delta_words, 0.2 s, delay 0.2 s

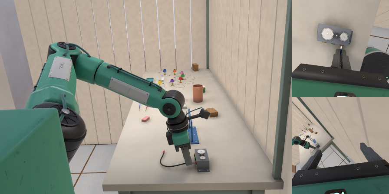R 227 228 116, 48 36 80, 75 31 -59, 110. L 101 486 743, 21 98 -1, -8 1 -100, 5. Camera 1315, -3 32 95, 100 8 0

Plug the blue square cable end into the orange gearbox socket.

R right 0 tipaway 0 L right 4 close 5
